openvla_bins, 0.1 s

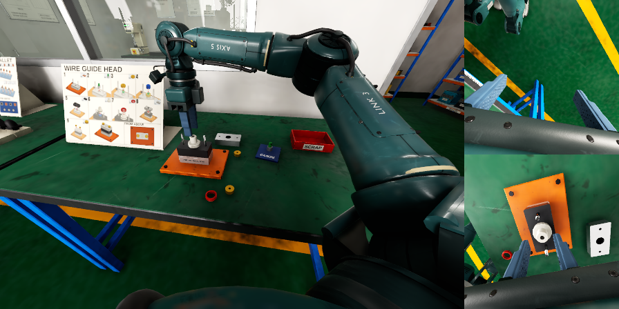R -121 -78 457, 0 80 60, 15 -59 79, 39. L -452 120 14, 0 80 60, -88 28 -38, 110. Base. Head -28 37. Camera 345, 0 -80 -60

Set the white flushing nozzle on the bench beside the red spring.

128 129 129 128 128 128 90 128 128 128 128 128 128 255 128 128 128 128 128
